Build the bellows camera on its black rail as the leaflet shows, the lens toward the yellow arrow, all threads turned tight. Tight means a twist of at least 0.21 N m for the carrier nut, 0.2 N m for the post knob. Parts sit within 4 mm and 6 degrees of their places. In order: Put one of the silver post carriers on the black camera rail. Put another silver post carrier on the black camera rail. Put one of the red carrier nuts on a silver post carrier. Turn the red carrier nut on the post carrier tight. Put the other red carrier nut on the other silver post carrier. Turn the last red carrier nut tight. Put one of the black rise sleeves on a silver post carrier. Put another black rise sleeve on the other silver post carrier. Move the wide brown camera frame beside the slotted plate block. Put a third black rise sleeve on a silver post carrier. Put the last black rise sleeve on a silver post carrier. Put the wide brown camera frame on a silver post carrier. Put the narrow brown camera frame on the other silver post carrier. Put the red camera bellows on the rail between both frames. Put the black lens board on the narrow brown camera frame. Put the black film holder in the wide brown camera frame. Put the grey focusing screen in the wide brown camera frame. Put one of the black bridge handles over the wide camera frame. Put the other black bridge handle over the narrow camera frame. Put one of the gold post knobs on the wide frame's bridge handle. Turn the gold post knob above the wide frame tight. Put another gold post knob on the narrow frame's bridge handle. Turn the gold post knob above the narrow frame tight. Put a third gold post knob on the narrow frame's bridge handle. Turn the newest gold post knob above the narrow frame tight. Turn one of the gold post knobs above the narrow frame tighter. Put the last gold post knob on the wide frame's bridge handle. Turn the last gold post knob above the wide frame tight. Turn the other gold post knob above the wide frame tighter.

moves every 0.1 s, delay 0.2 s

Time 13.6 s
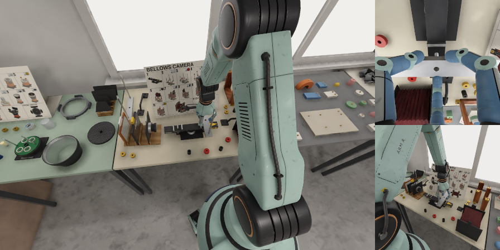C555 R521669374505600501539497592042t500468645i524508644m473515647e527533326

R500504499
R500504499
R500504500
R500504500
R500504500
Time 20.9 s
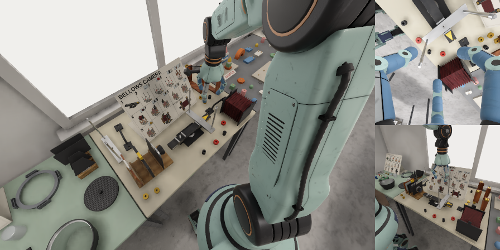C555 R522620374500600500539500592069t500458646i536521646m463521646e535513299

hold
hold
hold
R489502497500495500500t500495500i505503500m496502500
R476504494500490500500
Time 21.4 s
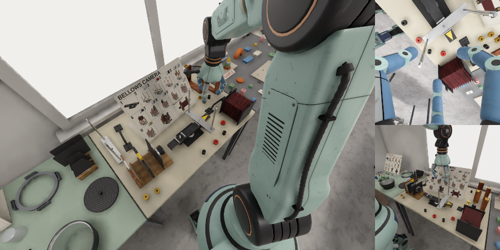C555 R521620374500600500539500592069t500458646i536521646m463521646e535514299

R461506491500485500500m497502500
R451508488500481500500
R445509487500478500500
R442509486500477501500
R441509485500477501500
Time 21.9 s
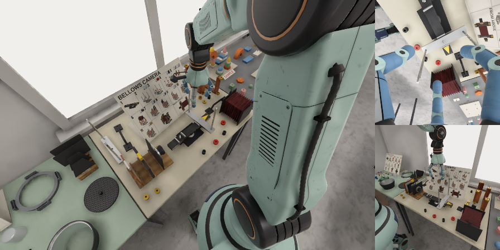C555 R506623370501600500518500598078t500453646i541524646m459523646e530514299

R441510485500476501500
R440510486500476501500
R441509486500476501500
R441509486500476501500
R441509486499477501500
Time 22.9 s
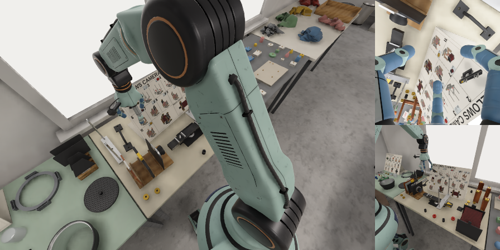C555 R441633354501600500434501575079t500453646i541524646m459524646e499528304

R442509487500477501500
R448509488500479501500
R457507490501483501500
R469505493501488501500
R479503495500492501500
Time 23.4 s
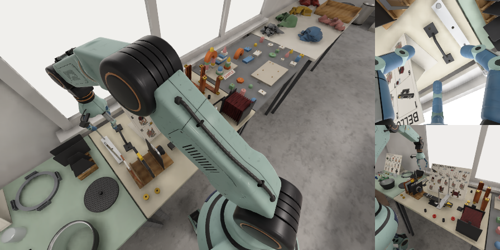C555 R410638346501600499408501540079t500453646i541524646m459524646e480545304

R490502498500496501500
R497501499
hold
hold
R500509500
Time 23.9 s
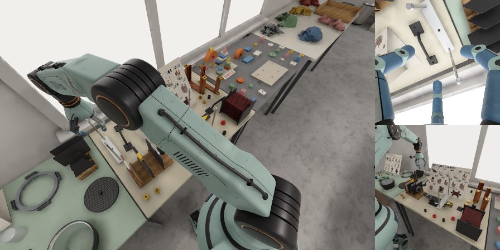C555 R400640344500600500404500528079t500453646i541524646m459524646e473553304

R499519499
R499531499500499500500
R500539500
R500544501
R500546501
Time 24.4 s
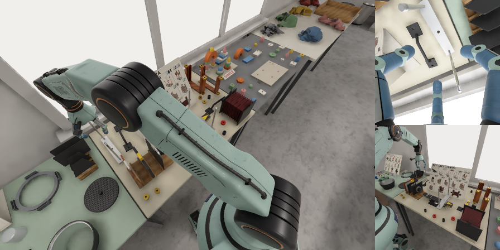C555 R399648344500600500404500527079t500453646i541524646m459524646e472556304

R500547500
R499546500
R499540500
R500535500
R500525500
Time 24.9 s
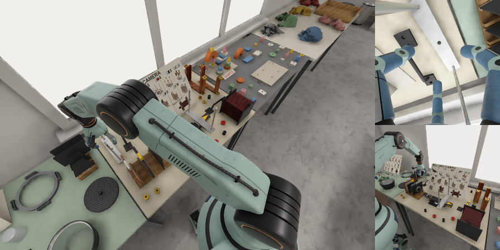C555 R399673344501600500404501527079t500453646i541524646m459524646e467569307

R500516500
R500508500
hold
hold
hold
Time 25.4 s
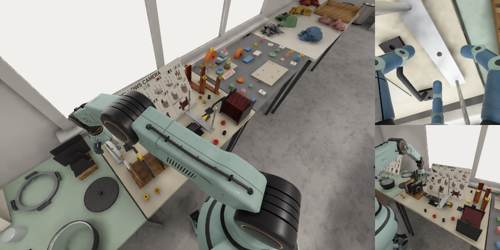C555 R399685344500600500404500527079t500453646i541524646m459524646e465577308

R500501500
R500503500
R501504500
R501504500
R501504500
R500504500
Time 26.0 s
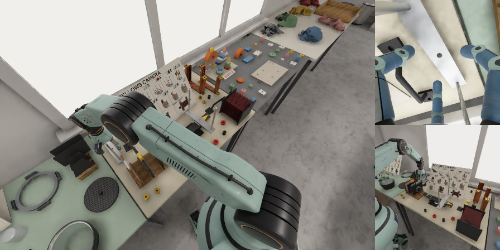C555 R400686344500600500404500527079t500453646i541524646m459524646e465577308

R500504500
R500505500
R500505500
R500506500
R500506500
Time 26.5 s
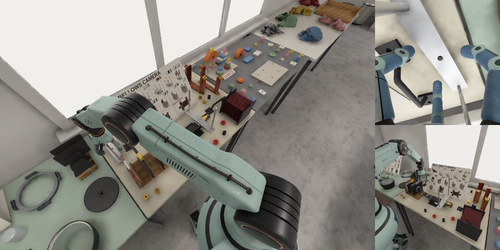C555 R400689344500600500404500527079t500453646i541524646m459524646e465579308

R500506500
R500505500
R500505500
R500504500
R500500500
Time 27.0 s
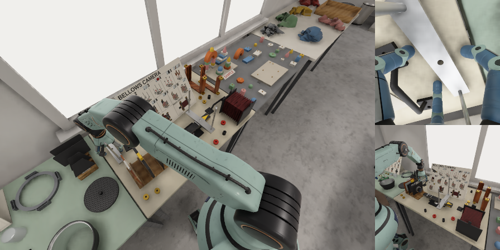C555 R400692344500600500404500527079t500453646i541524646m459524646e464581309

Ri500500501
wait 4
Rt500501500i499499500m501499500
Rt500505500i496498500m504498500
hold
Rt500505500i496498500m504498500
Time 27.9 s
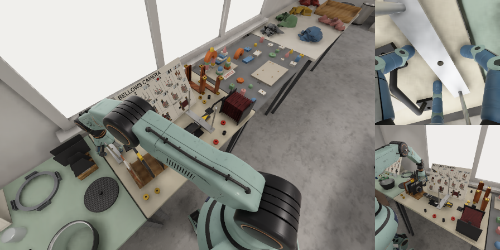C555 R400692344500600500404500527078t500453646i541524647m460523646e464581309

Rt500505500i496497500m504498500
Rt500505500i496497500m504498500
Rt500505500i496498500m504497500
Rt500505500i496498500m504497500
Rt500505500i496498500m504498500
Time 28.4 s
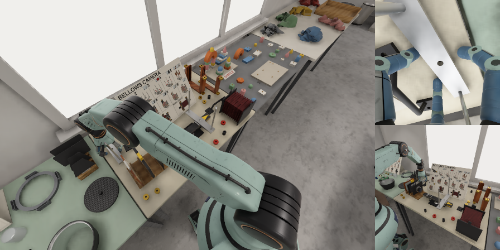C555 R400692344500600500404500527065t500461646i537521647m466520646e464581309

Rt500505500i496498500m504498500
Rt500499500i496498500m504498500
Ri496497500m504498500
Ri496497500m504498500
Ri495498500m505498500
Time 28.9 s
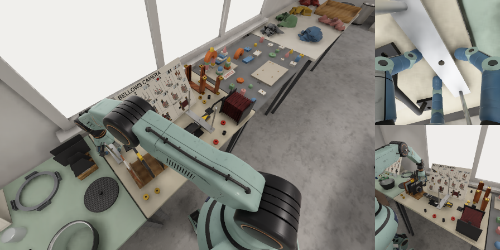C555 R400692344500600500404500527055t500465647i533519647m470517647e464581309

Ri495498500m505498500
Ri495498500m502500500
Rt500502499i498499499m503499499
Rt500507498i492495497m509496496
Rt500512497i486492495m516492494
Rt500512497i483490494m518491493
Rm515494494
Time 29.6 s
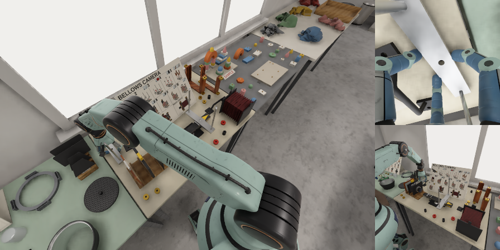C555 R400692344500600500404500527049t500466646i528516646m473514646e464581309

Rm512498496
Rm510500497
Rm510501497
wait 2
R500501500499500500500
R500502500497500501500
R500503501495501502500
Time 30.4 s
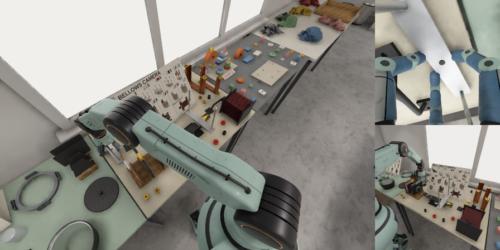C555 R400692344500600500404500527039t500471645i528516646m480506644e464581309

R500504501495500502500
R500504500497500501500i483489493m510503498
R500504500498500501500i483490493m509500497
hold
hold
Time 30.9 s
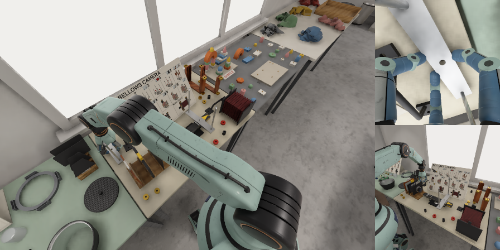C555 R400692344497600493404499527038t500472644i529517647m481506643e465583311

R501494500500500500500
R503482500
R507465501m510501497
R512453501i483489493
R514448501
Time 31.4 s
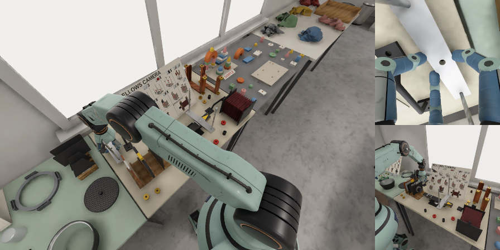C555 R401687344497600493404499527037t500473644i528517647m481505643e466579311

R516447502m510502497
R519447502
R522448502
R529454503
R536458505
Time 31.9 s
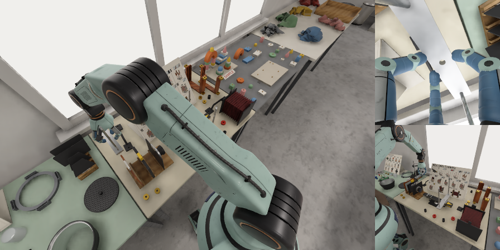C555 R410660345496600493404498527037t500473644i528517647m481505643e475556309

R540461505
R541463505
R541466504
R539472504m510503497
R535485504
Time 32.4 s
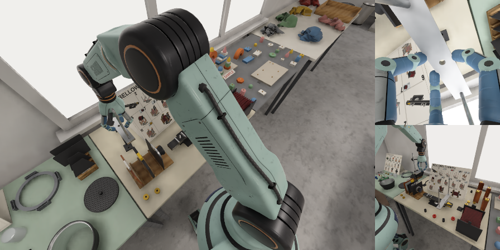C555 R432637347496600493404498527037t500473644i528517647m481505643e495532305

R531499504
R535514505
R541525505
R544530505
R544530505501499500500
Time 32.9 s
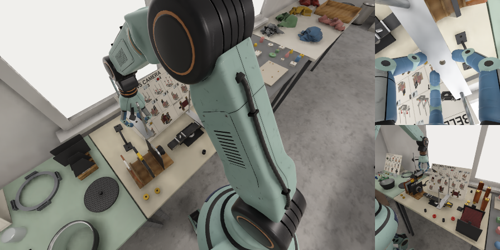C555 R449637350497600493404499527037t500473644i529517647m481505643e503526304

R544530505m511503497
R544530505
R544531506i483489493
R543530505
R539527504
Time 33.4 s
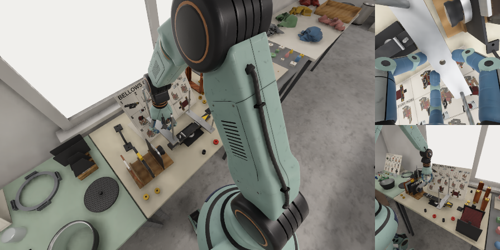C555 R476657353496600493403498526037t500473644i529517647m481506643e511527311

R532522504
R524516503
R516510502
R507504500
R502500500m511503497
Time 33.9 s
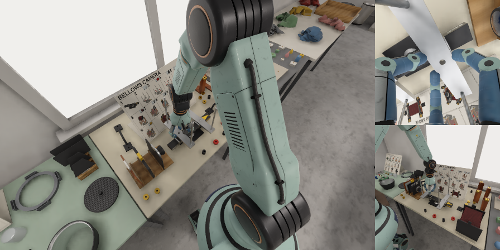C555 R491668355496600493403498526037t500473644i529516647m481506643e514530318

hold
hold
Rt500504499
R499501501
R498503501500500499500
R497504502
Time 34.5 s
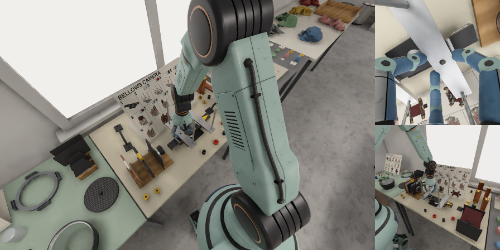C555 R492668355496600493403498526037t500473644i529516647m481506643e515530319

R498504502500500499500
R499504501
R500504500m511504496
R500504500
R500504500
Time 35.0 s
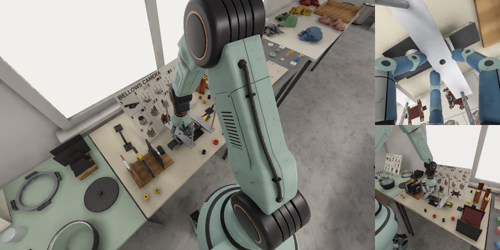C555 R491671356498600493403500526037t500473645i529516647m481506643e513533320

R500504500t500505498i482490493m508500497
R500504500
R500504500
R500504500m509501497
R500504500
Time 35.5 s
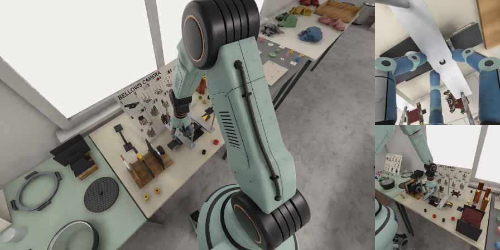C555 R491674356498600493403500526037t500473645i529517647m481505643e512534322

R500503500
R500501500
hold
Ri483489493
hold
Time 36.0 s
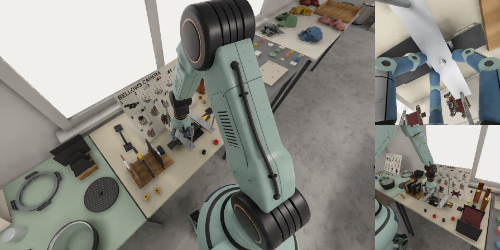C555 R491676356498600493403500526037t500473644i529517647m481505643e511536323

R500500500t500503499i487491496m507500498
Rt500501500i495497499m502500500
Rt500499500i501501500m499501500
Rt500497500i503502500m498502500
Rt500495500i505503500m496503500
Rt500488501i509505500m485512502
Rt500489502i505503500m486513503
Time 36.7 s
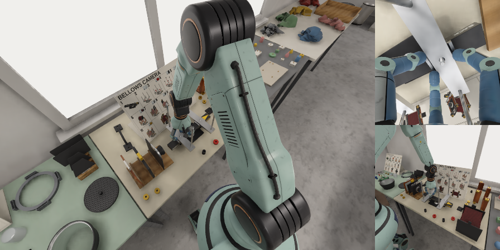C555 R491676356498600493403500526042t500471645i531518647m479506643e512536323

Rt500492501m489511502
hold
Rt500498500m497503501
hold
hold
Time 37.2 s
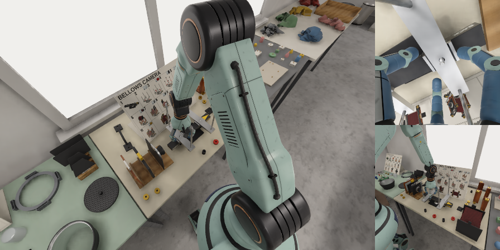C555 R491676356498600493403500526069t500458646i536521647m463521647e511536323

R500499500m500501500
hold
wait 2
R501489500
R501475500
R500460499
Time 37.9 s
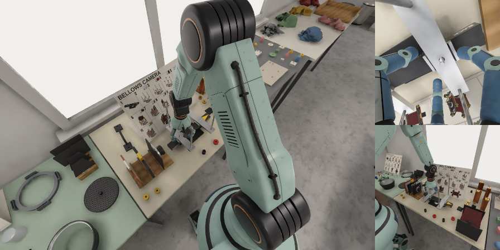C555 R491676355498600493403500526069t500458646i536521647m463521647e512536323

R500451499501499499500
R500444499
R500442500501500499500
R500440500502500499500
R500441499502500499500
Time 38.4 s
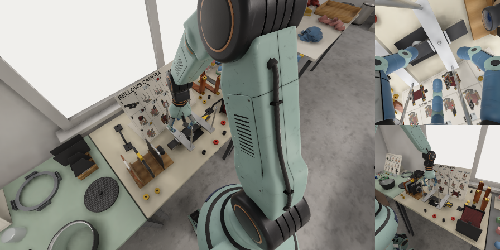C555 R491650356499600495403500525069t500458646i536521647m463521647e518523310

R499448499502500499500
R499456500
R500468500501500499500
R500479501
R499490500
